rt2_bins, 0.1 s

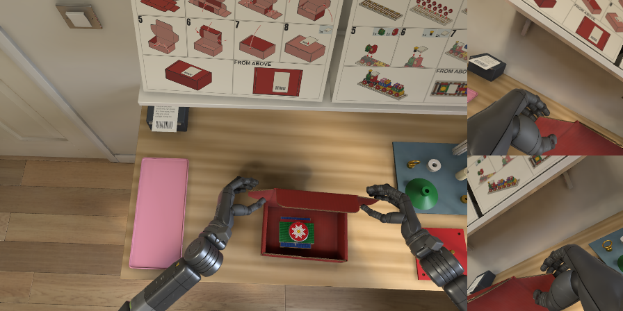R 646 -104 180, 25 89 -38, 96 -27 0, 34, tips 15 22 125, 21 72 126, 4 71 125, -12 72 122, -27 74 109. L 619 186 179, 49 -79 -37, -85 -53 0, 34, tips 15 -22 124, 21 -71 125, 4 -72 125, -12 -72 122, -28 -73 109. Base. Camera 369 202 1163, 33 6 -94, 16 -99 -1

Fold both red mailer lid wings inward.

0 128 128 128 128 128 128 167 128 129 128 128 126 128 128 127 128 128 127 128 128 127 128 128 128 128 128 128 128 166 128 128 128 128 129 128 128 129 128 128 129 128 128 129 128 128 128 128
